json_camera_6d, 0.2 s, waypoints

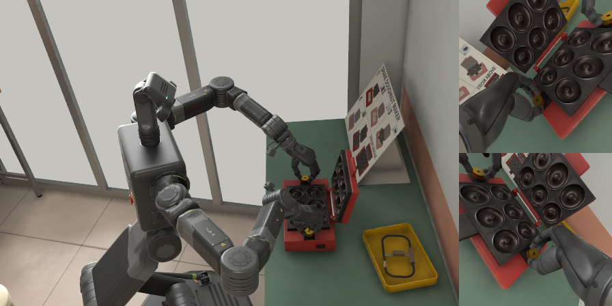R 256 250 1700, 13 77 63, 91 -34 23, 19, tips 15 30 124, 24 63 125, 7 64 125, -10 41 57, -22 41 52. L 271 87 1898, 13 77 63, -92 -15 37, 20, tips 16 -30 124, 24 -65 124, 5 -64 124, -10 -42 56, -22 -41 51. Base. Camera 1372, -12 -77 -62
{"right": {"position": [0.256, 0.250, 1.700], "rotation": [-0.385, -0.546, 0.744, 0.914, -0.335, 0.227], "gripper": 0.019, "thumb": [0.015, 0.030, 0.124], "index": [0.024, 0.063, 0.125], "middle": [0.007, 0.064, 0.125], "ring": [-0.010, 0.041, 0.057], "little": [-0.022, 0.041, 0.052]}, "left": {"position": [0.271, 0.087, 1.898], "rotation": [-0.378, 0.625, -0.683, -0.917, -0.151, 0.368], "gripper": 0.020, "thumb": [0.016, -0.030, 0.124], "index": [0.024, -0.065, 0.124], "middle": [0.005, -0.064, 0.124], "ring": [-0.010, -0.042, 0.056], "little": [-0.022, -0.041, 0.051]}, "base": [0.000, 0.000, 0.000]}

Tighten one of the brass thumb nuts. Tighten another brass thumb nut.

{"right": {"position": [0.256, 0.251, 1.701], "rotation": [0.279, -0.633, 0.722, 0.952, 0.081, -0.296], "gripper": 0.005, "thumb": [0.017, 0.049, 0.117], "index": [0.022, 0.053, 0.122], "middle": [0.005, 0.054, 0.121], "ring": [-0.010, 0.041, 0.057], "little": [-0.021, 0.041, 0.052]}, "left": {"position": [0.272, 0.088, 1.898], "rotation": [-0.869, 0.386, -0.309, -0.479, -0.505, 0.718], "gripper": 0.006, "thumb": [0.017, -0.047, 0.117], "index": [0.022, -0.058, 0.122], "middle": [0.006, -0.057, 0.121], "ring": [-0.010, -0.041, 0.057], "little": [-0.021, -0.041, 0.051]}, "base": [0.000, 0.000, 0.000]}
